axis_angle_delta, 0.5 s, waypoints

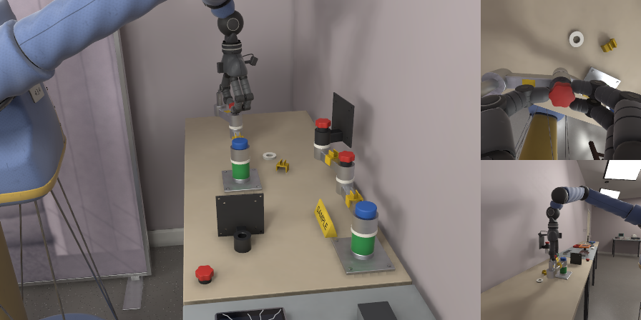R 696 100 170, 1 -5 -100, 26 -96 5, 28, tips 0 -27 157, 15 24 160, -15 23 160. Base. Camera 447 -1354 712, 16 88 -44, 98 -19 -3

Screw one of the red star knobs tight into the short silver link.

position: 0.0 -0.1 -0.4; rotation: -0.01 -0.01 -1.00 37.4; gripper: 1.2; thumb: 0.0 1.4 -0.6; index: 0.0 -1.4 -0.6; middle: 0.0 -1.5 -0.7
base: 0.0 0.0 0.0
